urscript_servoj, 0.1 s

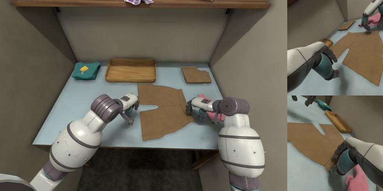R joints 10 17 6 116 41 -82 -32, 547 -259 857, 4 3 -100, 79 61 5, 33, tips 21 31 154, 30 85 155, 6 85 154. L joints 13 27 -25 133 14 -79 20, 500 97 920, 10 -3 -99, -93 34 -11, 33, tips 21 -31 153, 30 -85 155, 6 -84 154. Torso joints 554. Base. Camera 123 6 1529, 63 5 -78, 8 -100 0
servoj([0.1670, 0.3008, 0.1096, 2.0210, 0.7179, -1.4325, -0.5557]) # right
rq_move(184) # right
set_thumb([0.021, 0.031, 0.154]) # right
set_index([0.030, 0.085, 0.155]) # right
set_middle([0.006, 0.085, 0.154]) # right
servoj([0.2191, 0.4763, -0.4282, 2.3212, 0.2524, -1.3770, 0.3405]) # left
rq_move(185) # left
set_thumb([0.021, -0.031, 0.153]) # left
set_index([0.030, -0.085, 0.155]) # left
set_middle([0.006, -0.084, 0.154]) # left
set_torso([0.554])
set_base([0.000, 0.000, 0.0000])

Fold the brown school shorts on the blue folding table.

servoj([0.1625, 0.2993, 0.1076, 2.0137, 0.7160, -1.4216, -0.5623]) # right
rq_move(183) # right
set_index([0.030, 0.084, 0.155]) # right
servoj([0.1969, 0.4660, -0.4780, 2.3440, 0.2341, -1.3828, 0.3280]) # left
rq_move(184) # left
set_thumb([0.021, -0.032, 0.153]) # left
set_index([0.030, -0.085, 0.154]) # left
set_middle([0.006, -0.085, 0.154]) # left
set_base([0.000, 0.000, 0.0001])
